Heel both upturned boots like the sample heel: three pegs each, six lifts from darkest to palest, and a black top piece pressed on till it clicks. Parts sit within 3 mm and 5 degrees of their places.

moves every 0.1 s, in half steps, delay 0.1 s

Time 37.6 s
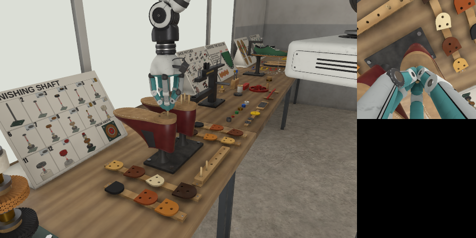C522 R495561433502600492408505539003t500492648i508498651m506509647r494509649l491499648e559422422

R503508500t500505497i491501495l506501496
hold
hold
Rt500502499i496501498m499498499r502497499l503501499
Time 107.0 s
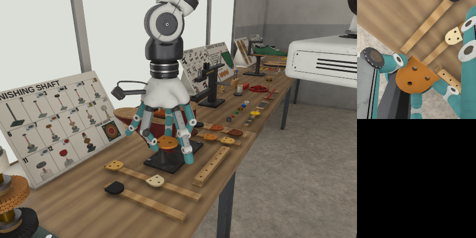C522 R495562380499600500567500574050t500467647i595469643m519526647r480527646l406469643e559422393

R496466595
R493490609501498499500
R493502611
R494508613
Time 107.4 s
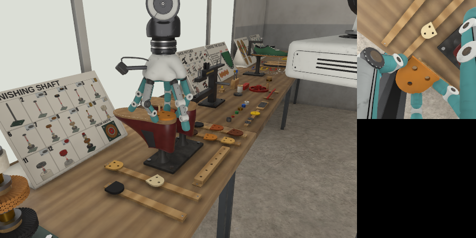C522 R494555401500600500566500575050t500467647i594470644m519526647r480527646l406470644e563417402

R496508612500498500500
R496506609i505498496m497492497r502495498
R496506600
R496504579
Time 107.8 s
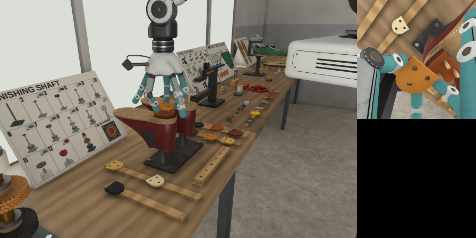C522 R493558425500600499565501576050t500467647i594470644m519526647r480527646l406470644e561419414

R500502554
R503500527
R502498509
hold
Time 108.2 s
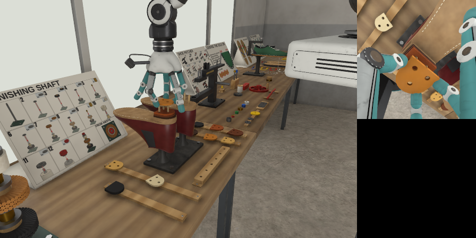C522 R492558435500600499565501576050t500467647i594470644m519526647r480527646l406470644e560421420

hold
R504504499501502501500
R506512500501506501500
R506516500
